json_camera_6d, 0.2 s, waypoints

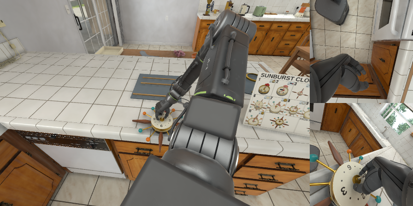R 38 80 700, 0 73 69, -95 20 -22, 16, tips 13 19 104, 13 60 106, 5 36 62, -9 34 55, -18 33 50. L -629 696 -111, -65 74 -15, -33 -46 -82, 21, tips 10 -18 104, 17 -47 105, 0 -56 107, -8 -34 51, -18 -31 46. Base. Head -62 43. Camera 605, 0 -73 -68
{"right": {"position": [0.038, 0.080, 0.700], "rotation": [0.299, 0.656, -0.693, -0.954, 0.203, -0.220], "gripper": 0.016, "thumb": [0.013, 0.019, 0.104], "index": [0.013, 0.060, 0.106], "middle": [0.005, 0.036, 0.062], "ring": [-0.009, 0.034, 0.055], "little": [-0.018, 0.033, 0.050]}, "left": {"position": [-0.629, 0.696, -0.111], "rotation": [0.679, 0.486, -0.551, -0.334, -0.463, -0.821], "gripper": 0.021, "thumb": [0.010, -0.018, 0.104], "index": [0.017, -0.047, 0.105], "middle": [0.000, -0.056, 0.107], "ring": [-0.008, -0.034, 0.051], "little": [-0.018, -0.031, 0.046]}, "base": [0.000, 0.000, 0.000], "head": [-1.078, 0.750]}

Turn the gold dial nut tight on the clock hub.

{"right": {"position": [0.040, 0.081, 0.700], "rotation": [0.706, 0.479, -0.522, -0.708, 0.483, -0.515], "gripper": 0.016, "thumb": [0.013, 0.019, 0.105], "index": [0.013, 0.059, 0.106], "middle": [0.005, 0.036, 0.062], "ring": [-0.009, 0.034, 0.055], "little": [-0.017, 0.033, 0.049]}, "left": {"position": [-0.629, 0.696, -0.111], "rotation": [0.679, 0.487, -0.550, -0.334, -0.462, -0.821], "gripper": 0.021, "thumb": [0.010, -0.018, 0.104], "index": [0.017, -0.047, 0.105], "middle": [0.000, -0.056, 0.107], "ring": [-0.008, -0.034, 0.052], "little": [-0.017, -0.032, 0.046]}, "base": [0.000, 0.000, 0.000], "head": [-1.077, 0.750]}
